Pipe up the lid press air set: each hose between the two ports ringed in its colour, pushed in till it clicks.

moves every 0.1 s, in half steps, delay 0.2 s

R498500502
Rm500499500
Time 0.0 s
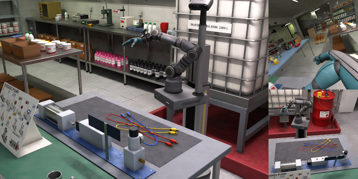C520 R486610779433542439434503575080t513490603i518589604m503590605e602617755

Ri498500500m500484499
Ri496500500m500463488
Ri496500500m501453468
Ri497500500m502464463
Rm501484473
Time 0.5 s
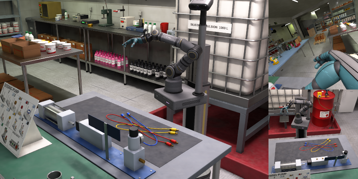C520 R486610779433542439434503575073t513490603i515589604m503562599e602617755

hold
Rm500498494
Rm500500496
R496498500
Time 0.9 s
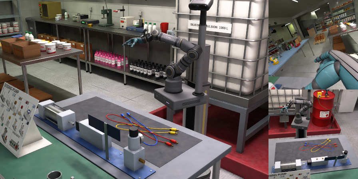C520 R486610779433542439434503575061t513490603i513589604m505537566e602617755

R490490495496502502500
R481474487488502507500
R467452476477504513500
R456430463467506520500
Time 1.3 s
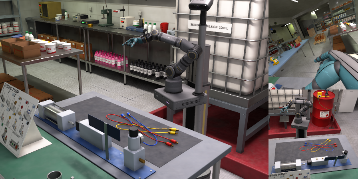C520 R486609779432541439434503575061t513489603i513589604m505537563e602617755

R447408451454506525500
R441394442440504528500
R443388446424502525500e471468520
R450398471413502519500e474460538
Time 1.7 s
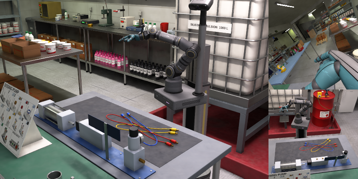C520 R479598773427523435436510576061t513489603i513589604m505537563e599615755

R457426515404504504500e480450563
R459472574399506486500e484440593
R454526621398506466500e479436619
R445576649403506452500e464438634
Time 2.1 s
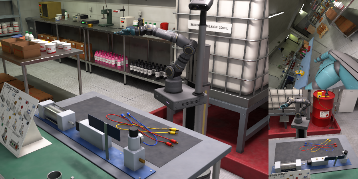C520 R472582769425486435435538566061t513489603i513589604m505537563e595610760

R431624652409506440500e442446635
R419670639418508431500e418456627
R417716619427512421500e397466610
R422758597439516412500e376478589
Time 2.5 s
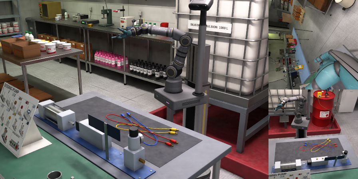C520 R463592791419474448451579536061t513489603i513589604m505537563e590600779

R439788578452522405500e362492562
R466802562468528398500e352506531
R497798554486532395500e352518497
R527774552506536398500e358530465
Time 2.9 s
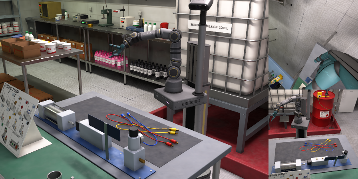C520 R451631807408499461495600507061t513489603i513589604m505537563e573595795

R550736559526538403500e370540436
R566684566543540413500e385550409
R570628568557540421500e405560388
R563572556566536434500e426568373
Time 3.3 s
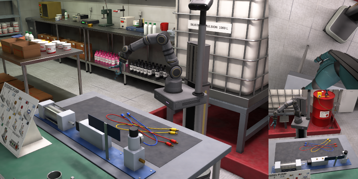C520 R455676816415548478548587504061t513489603i513589604m505537563e551599793

R548528535569530446500e444576366
R531494510569524458500e464580366
R519472487566520468500e482584371
R512458467562516476500e497584380
